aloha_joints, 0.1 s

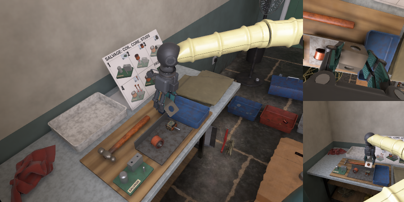R joints 110 29 76 102 101 77 -132, 739 12 147, 12 6 -99, 40 -92 -1, 59. Torso joints 526. Camera 100 297 718, 74 -26 -62, -39 -92 -8
[1.919, 0.502, 1.331, 1.784, 1.764, 1.345, -2.309, 0.53, 0.526]

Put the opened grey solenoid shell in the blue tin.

[1.898, 0.563, 1.334, 1.749, 1.709, 1.315, -2.445, 0.44, 0.525]
